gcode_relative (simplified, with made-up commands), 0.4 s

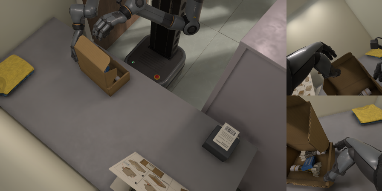R 565 -98 72, 1 70 -72, 90 -32 -30, 96, tips 17 -13 121, 29 104 124, 6 107 125, -18 107 121. L 529 8 271, 68 -15 -72, -71 10 -70, 44, tips 16 -16 123, 26 -77 125, 6 -77 125, -15 -77 121. Base. Camera 1022 601 1146, -37 -26 -89, -59 81 1

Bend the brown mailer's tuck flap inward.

T1 G91 G1 X0.0 Y0.0 Z0.0 A0.0 B0.0 C0.0 S87.7
T2 G91 G1 X11.0 Y-7.6 Z12.7 A2.3 B15.6 C0.1 S44.4
